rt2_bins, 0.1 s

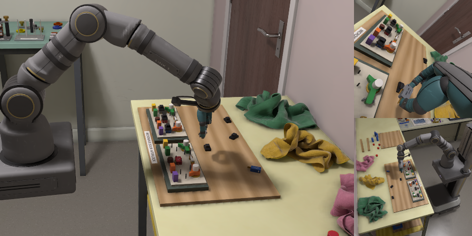R 539 -26 90, 1 0 -100, 44 90 0, 14, tips 13 20 104, 13 56 105, 5 37 54. Base. Camera 169 -1134 676, 23 88 -43, 97 -23 4

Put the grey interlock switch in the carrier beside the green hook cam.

0 115 132 126 128 128 142 255 128 128 128 128 128 128 128 128 128 128 128 128
